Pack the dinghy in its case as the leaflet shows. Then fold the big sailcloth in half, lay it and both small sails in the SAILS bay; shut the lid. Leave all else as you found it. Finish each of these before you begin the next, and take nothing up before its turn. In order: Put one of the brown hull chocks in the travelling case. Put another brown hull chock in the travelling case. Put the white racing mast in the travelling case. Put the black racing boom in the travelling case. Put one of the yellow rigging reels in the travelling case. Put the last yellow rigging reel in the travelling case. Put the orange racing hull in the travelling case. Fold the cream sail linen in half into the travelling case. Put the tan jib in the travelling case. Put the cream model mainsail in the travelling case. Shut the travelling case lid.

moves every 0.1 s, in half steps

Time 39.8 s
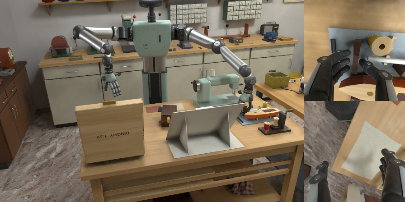C525 R414686694500600500568500427126t500425645i523574647m500574647r477574647e362582736 L651719658491600499598509520020t500520645i523483647m500483647r477483647e612616715

Lt500496500i500505500m500505500r500505500
Lt500496500i500505500m500505500r500505500
Lt500496500i500505500m500505500r500505500
Lt500499500i500505500m500505500r500505500
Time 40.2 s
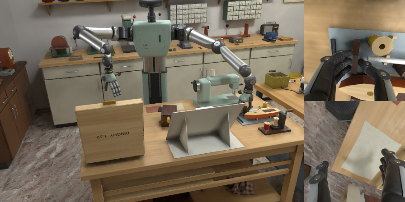C525 R414686694500600500568500427126t500425645i523574647m500574647r477574647e362582736 L651719658491600499598509520011t500517645i523488647m500488647r477488647e612616715

Lt500498499i500501499m500501499r500501499
Lt500491497i500504498m500504498r500504498
Lt500484494i500506497m500506497r500506497
Lt500483493i500508497m500508497r500508497
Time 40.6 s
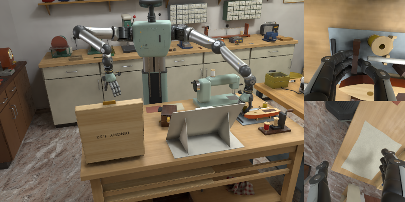C525 R414686694500600500568500427126t500425645i523574647m500574647r477574647e362582736 L651719658491600499598509520010t500516645i523489646m500489646r477489646e612616715

Lr500509497
Lt500484493i500509497m500509497
L500496504
hold
